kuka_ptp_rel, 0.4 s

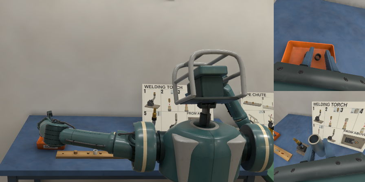R joints 71 21 -29 108 -130 96 22, 546 -82 295, 71 44 -54, 53 -85 1, 25. L joints 105 78 -122 68 -43 31 -48, 568 584 42, 77 -14 -62, -18 -98 -1, 33. Torso joints 264. Base. Camera -1068 371 766, 96 -11 -27, -10 -99 5

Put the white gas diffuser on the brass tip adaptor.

R: PTP_REL {A1 0.04, A2 -0.05, A3 -0.06, A4 -0.07, A5 -0.03, A6 0.00, A7 0.00}
R: GRIP(0.0)
L: PTP_REL {A1 12.21, A2 9.91, A3 0.06, A4 16.70, A5 -23.34, A6 5.26, A7 19.71}
